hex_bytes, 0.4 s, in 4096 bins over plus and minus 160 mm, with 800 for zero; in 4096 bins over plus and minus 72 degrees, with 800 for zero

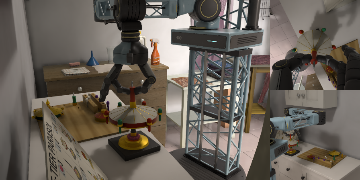R -16 278 847, 0 100 0, -100 0 7, 11, tips 0 -21 157, 30 95 176, 0 13 159, -30 95 176. Base. Camera 1283, -1 30 95, 100 2 0

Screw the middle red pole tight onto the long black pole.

7F380080180C7FAADEFFF800800800800800800800800800800800800800800800
